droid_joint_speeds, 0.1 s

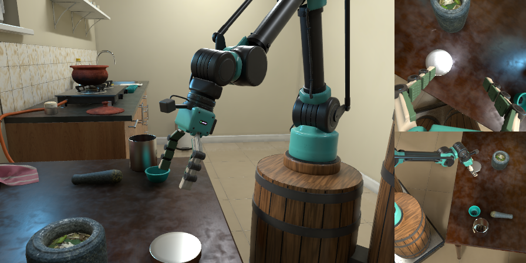R joints -84 20 128 -7 69 -159, 308 611 128, 16 35 -93, 90 -43 -1, 112. Camera -112 1059 385, 60 -76 -24, -78 -62 0

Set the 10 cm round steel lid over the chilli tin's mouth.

[-0.30, 0.29, 0.17, -0.12, -0.08, 0.05, 0.00]
